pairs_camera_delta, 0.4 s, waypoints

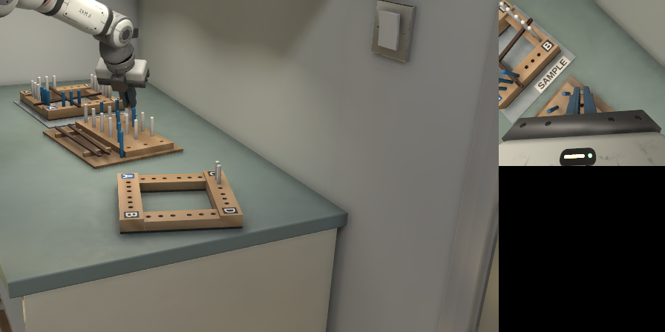R -288 -154 1575, 2 63 78, 99 9 -10, 6. Base. Camera 1303, 5 -93 -36

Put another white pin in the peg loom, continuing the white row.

position x=+8 y=-49 z=-30 rotation rx=-0.1 ry=-0.5 rz=-0.2 grip=-6 | base forward=+0 left=+0 turn_left=+0.0
